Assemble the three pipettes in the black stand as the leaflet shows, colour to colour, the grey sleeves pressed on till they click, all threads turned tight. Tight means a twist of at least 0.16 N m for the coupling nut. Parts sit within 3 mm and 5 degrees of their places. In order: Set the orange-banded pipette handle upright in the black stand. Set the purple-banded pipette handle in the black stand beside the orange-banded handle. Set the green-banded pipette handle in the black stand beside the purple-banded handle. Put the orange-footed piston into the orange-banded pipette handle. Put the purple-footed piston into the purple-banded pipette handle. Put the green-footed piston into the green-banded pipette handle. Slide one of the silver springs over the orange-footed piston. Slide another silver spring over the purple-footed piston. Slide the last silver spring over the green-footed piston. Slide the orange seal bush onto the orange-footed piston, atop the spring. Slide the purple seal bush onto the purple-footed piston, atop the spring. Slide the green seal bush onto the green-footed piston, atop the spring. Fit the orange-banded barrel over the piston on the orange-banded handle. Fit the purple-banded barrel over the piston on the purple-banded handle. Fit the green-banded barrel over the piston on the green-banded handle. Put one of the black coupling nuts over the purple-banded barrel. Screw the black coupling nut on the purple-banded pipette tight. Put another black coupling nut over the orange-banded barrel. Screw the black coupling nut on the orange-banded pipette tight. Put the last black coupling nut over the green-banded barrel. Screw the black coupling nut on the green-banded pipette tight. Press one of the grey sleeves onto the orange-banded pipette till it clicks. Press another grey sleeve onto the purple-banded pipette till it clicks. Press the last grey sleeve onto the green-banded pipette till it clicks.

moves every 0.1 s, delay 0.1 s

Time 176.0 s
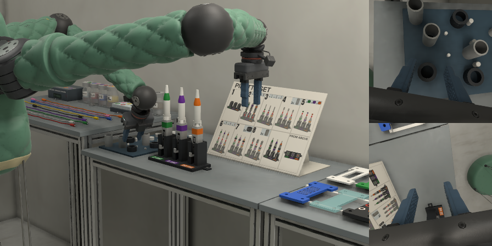C512 R553582708500600500430500429046e512517588 L450635817472582550587500549049e373531854

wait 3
L499498500
hold
hold
L499499500
L499501500
L498505498
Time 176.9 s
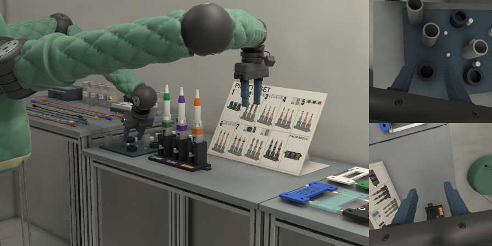C512 R553582708500600500430500429046e513517588 L450635817472582550587500549049e374531854

L498511498
L498516498
L498517499
L498514500
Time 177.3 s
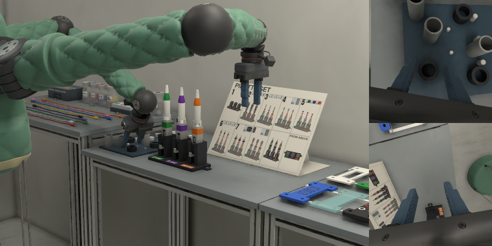C512 R553582708500600500430500429046e513517588 L450641816472582550587500549049e375535854

L498508500
hold
hold
L499498500500501500460
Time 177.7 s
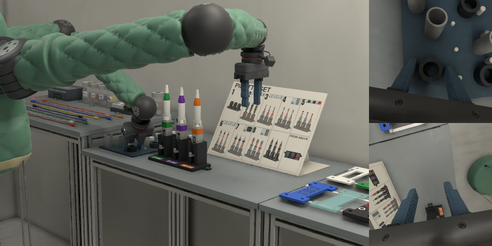C512 R553582708500600500430500429046e513517588 L450644816472582550587500549049e376537854

L499499501500501500460
L499499501500500500460
hold
hold
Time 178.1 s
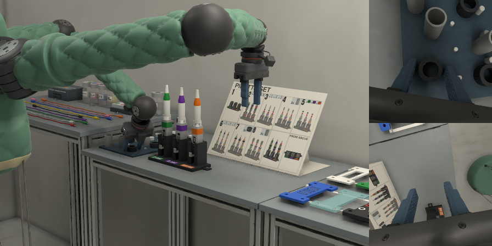C512 R553582708500600500430500429046e513517588 L450644816472582550587500548049e376537854

hold
L498499499500500499463
hold
L499497500500500500500
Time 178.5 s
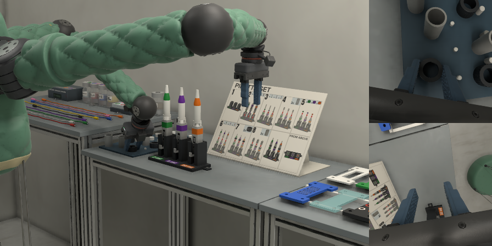C512 R553582708500600500430500429046e513517588 L450644816472582550587500549037e375537854

L499492500
L499485500e504493497
L498472500e499484499
L498459500e497479499
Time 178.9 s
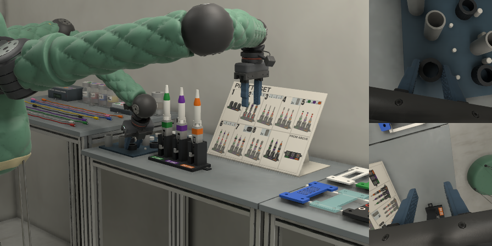C512 R553582708500600500430500429046e513517588 L450641816472582550587500549037e375535854

L499450500e494477500
L500446499e494474499
L502445498500501500500e497473496
L505445496500503500500e498473495
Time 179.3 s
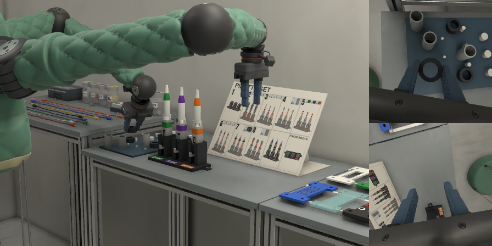C512 R552582708500600500430500429046e513517588 L450622816472582550587500548037e371523854

L508448493500506500500e501475493
L512449490500507500500e506476490
L518450487500509500500e511476487
L522453484500512500500
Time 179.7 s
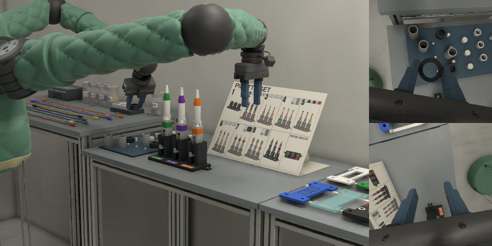C512 R553582708500600500430500429046e513517588 L454600813476582552591500542037e369511852

L526457481500515500500
L528461479500516500500
L532463477501517500500e523483480
L533468476501518500500e523485480
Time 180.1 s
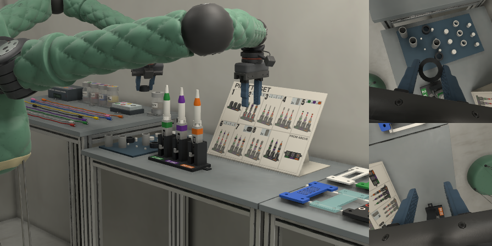C512 R553582708500600500430500429046e513517588 L467580805488582556598500520037e376499844

L533470475500518500500e522488481
L533470475499518499500e520491482
L533471476500518499500
L533473476500519499500
